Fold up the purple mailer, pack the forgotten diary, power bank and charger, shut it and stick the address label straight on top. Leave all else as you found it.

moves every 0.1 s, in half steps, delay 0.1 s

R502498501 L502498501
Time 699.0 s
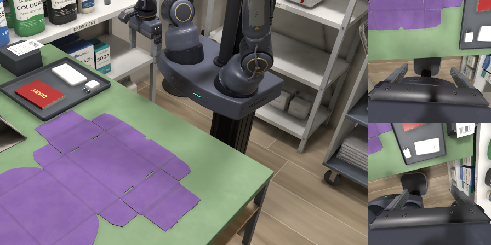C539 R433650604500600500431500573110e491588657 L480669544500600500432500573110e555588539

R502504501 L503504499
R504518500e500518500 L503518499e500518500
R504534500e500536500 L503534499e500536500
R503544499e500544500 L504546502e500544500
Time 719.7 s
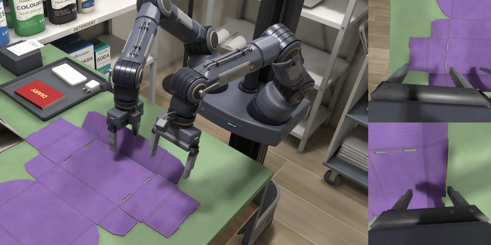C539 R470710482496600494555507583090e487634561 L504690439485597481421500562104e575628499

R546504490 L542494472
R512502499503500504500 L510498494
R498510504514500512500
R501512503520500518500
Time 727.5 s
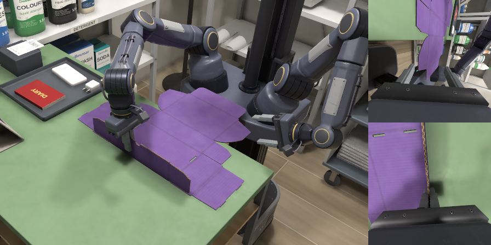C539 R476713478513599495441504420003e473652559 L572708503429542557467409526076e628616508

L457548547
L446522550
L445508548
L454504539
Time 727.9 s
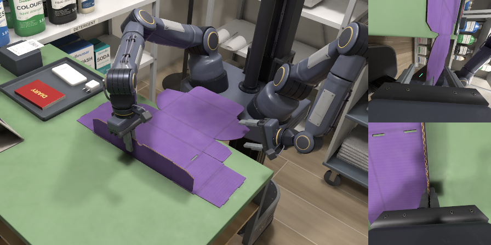C539 R476713478513599494442503419003e473652559 L564719513429542557467409526076e626621499

L473500522
hold
L500498500
hold
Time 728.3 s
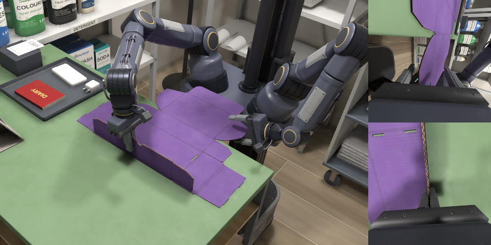C539 R476713478513599494442503419003e473652559 L557719518429542557467409526076e624622498

L505498498
L528498481500498500500
L551500464500496500500
L551496464500496500500
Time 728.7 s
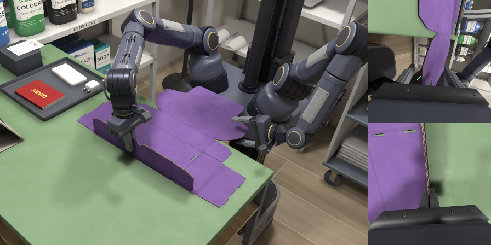C539 R476713478513599494442503419003e473652559 L561719515429542556466409526076e625621499

L532494478500496500500
L491496509500496500500
L453500536
L432502550
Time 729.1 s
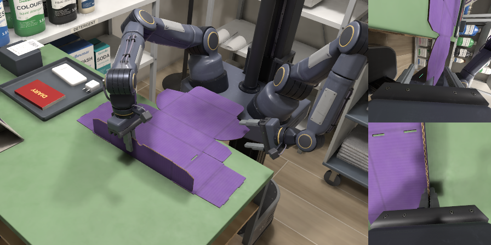C539 R476713478513599494442503419003e473652559 L564719513427542554466409525076e628621500

L437502546
L462500529
hold
hold
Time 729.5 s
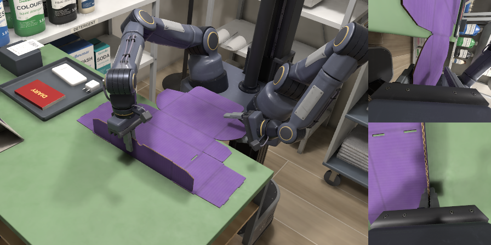C539 R476713478513599494442503419003e473652559 L553719520427542554466409525076e624621498

hold
L501500503499500502460
L501500503499500502460
L499500502500500500460
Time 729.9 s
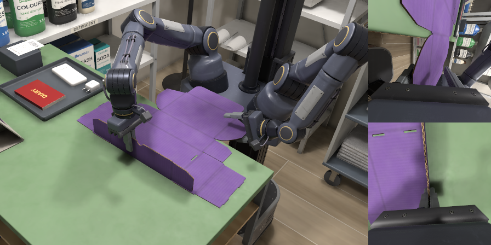C539 R476713478513599494442503419003e473652559 L554719520427542554466409525076e624622498

L500498500
hold
L502498501500500500460
L499500502500500500460
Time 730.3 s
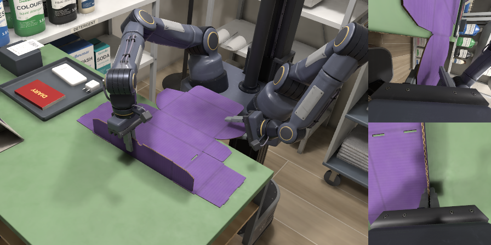C539 R476713478513599494442503418003e473652559 L554719520427542554466409525041e624622498

L499500502500500500464
hold
hold
hold
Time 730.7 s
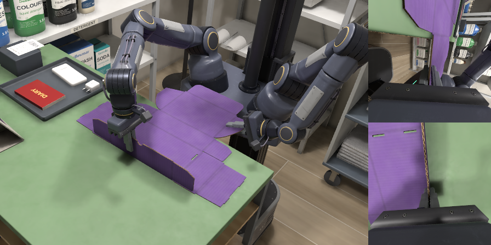C539 R476713478513599494442503418003e473652559 L554719520427542554466409525003e624622497

hold
L501490503506500494500
L502476501516500486500
L500460500524500481500
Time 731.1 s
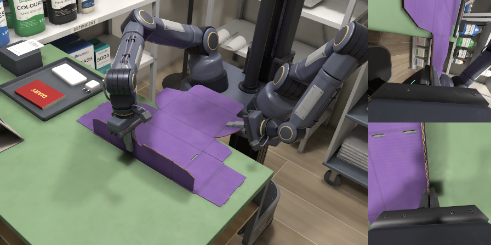C539 R476713478513599495442503418003e473652559 L554718520427542554465409523003e624621498

L496444495528500481500
L490440488518500487500
L483442477503500499500
L470448459489500508500
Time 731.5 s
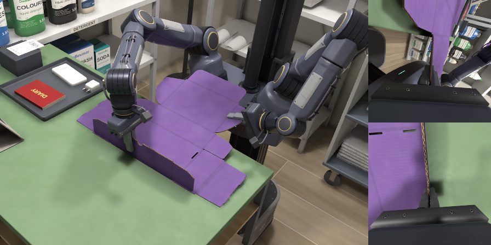C539 R476713477513599494442502419003e473652559 L553706519433541562453412508003e623616506

L453458439481498515500
L440464425487496511500
L436468420505496498500
L436476425518494487500
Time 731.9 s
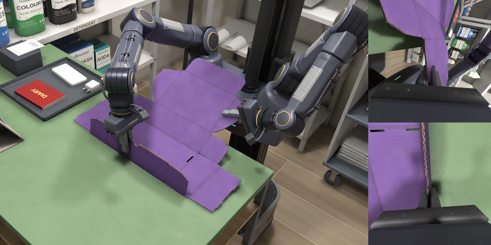C539 R473713477510599491441498420007e473651560 L545697507433541561457411512010e623614508

L444490434523494483500
R527512510 L446504440524496481500
R528512506509492491500 L445518446524496481500
L450522453526494482500
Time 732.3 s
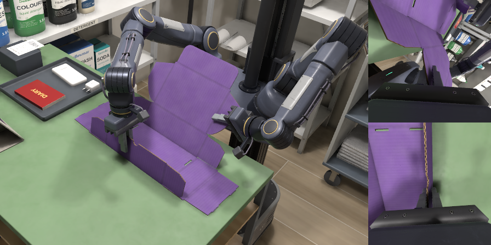C539 R473713477509599491440498420010e473651561 L537693495439538569443418495011e615619499

L456528456526496480500
L465524468519498485500
L478520486
L500500513495496504500
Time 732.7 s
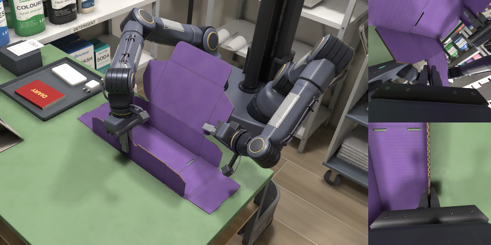C539 R473713477510599492441499420004e473651560 L531695487443533575432429480009e606628489

L522478544485498510500
L538466565478500516500
L545478574473500522500
L547500570472502526500
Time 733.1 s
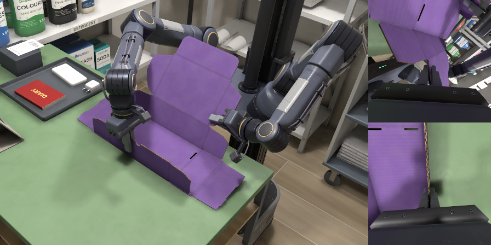C539 R476713477512599494442502419003e473652559 L537691496439538570437423487007e613621497

L540516560470504527500
L534526550469506524500
L533530545470506522500
L533532540470506522500
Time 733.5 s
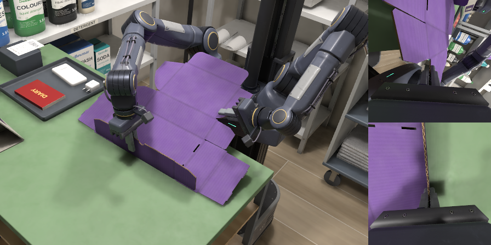C539 R478713478515599497443506418003e474652558 L544696507432541560452413505003e622614508

L530534537472506523500
L528528528478506516500
L520512518487506507500
hold
